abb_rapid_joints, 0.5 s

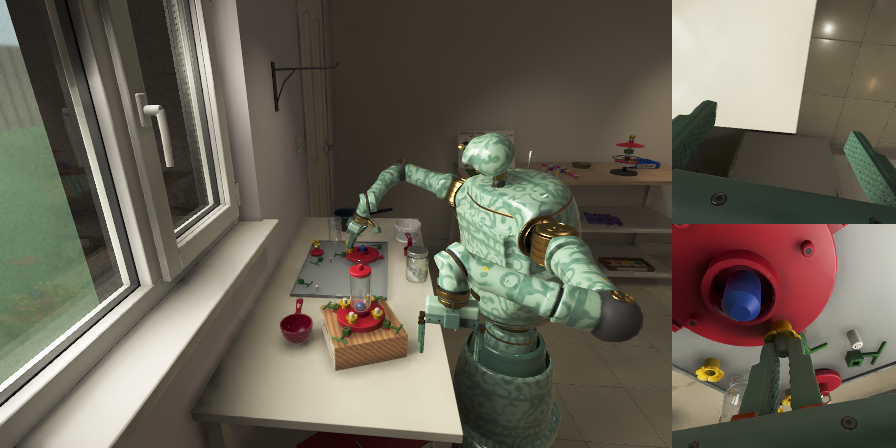R joints 124 68 -119 120 95 -92 121, 510 -377 868, 30 -24 -92, 63 78 0, 10. L joints 100 73 -76 117 132 -127 151, 460 380 934, 6 11 -99, -90 44 0, 110. Torso joints 213. Base. Camera 826 1015 1525, -17 -91 -37, -98 20 -4
T_ROB_R: MoveAbsJ [123.9,68.2,-119.4,119.7,95.4,-92.2,121.0], vmax, fine, tool0;
T_ROB_R: g_MoveTo 10.0;
T_ROB_L: MoveAbsJ [100.2,73.4,-75.9,117.1,131.9,-127.3,151.5], vmax, fine, tool0;
T_ROB_L: g_MoveTo 109.6;
Set_torso [213.4];
Set_base [0.0,0.0,0.0];

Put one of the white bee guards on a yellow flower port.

T_ROB_R: MoveAbsJ [124.1,68.4,-119.3,119.9,95.6,-92.5,121.0], vmax, fine, tool0;
T_ROB_R: g_MoveTo 7.0;
T_ROB_L: MoveAbsJ [100.1,73.4,-75.9,117.1,131.8,-127.3,151.4], vmax, fine, tool0;
Set_base [-0.1,-0.1,0.0];
